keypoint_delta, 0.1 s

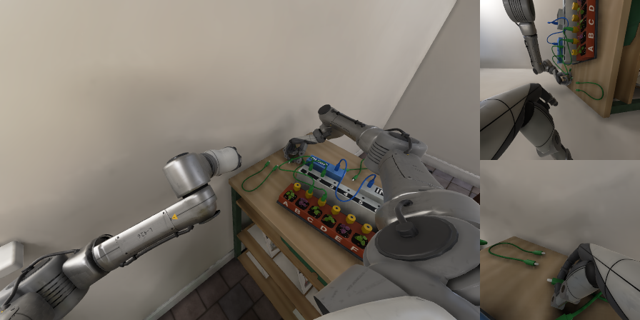R 231 605 660, -34 83 -44, -79 0 61, 0, tips 18 40 121, 20 62 123, 7 47 71, -11 45 62. L -59 433 461, -26 64 72, -93 5 -37, 74, tips 9 10 133, 16 -113 134, 7 -47 81, -11 -44 71. Base. Head -28 42. Camera 607, 0 67 74, 100 0 0

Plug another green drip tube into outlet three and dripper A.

R500492500499500500499500500t502523489i504478486m500501497r500501498 L500500500t500500500i500501500m500500500r500500500 B500500500 E501500
